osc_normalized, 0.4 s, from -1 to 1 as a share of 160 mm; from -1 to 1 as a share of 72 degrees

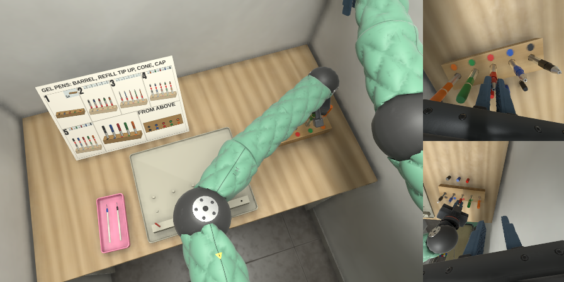R 993 -385 413, -30 -8 -95, 28 -96 -1, 30. L 846 -235 127, 0 0 -100, 55 84 0, 11. Base. Camera 534 220 1068, 34 -14 -93, -38 -92 0

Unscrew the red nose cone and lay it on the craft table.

[0.000, 0.000, 0.000, 0.000, 0.000, 0.000, 0.46, -0.002, 0.000, 0.001, 0.001, -0.002, 0.642, 1.00, 0.000, 0.000, 0.000]
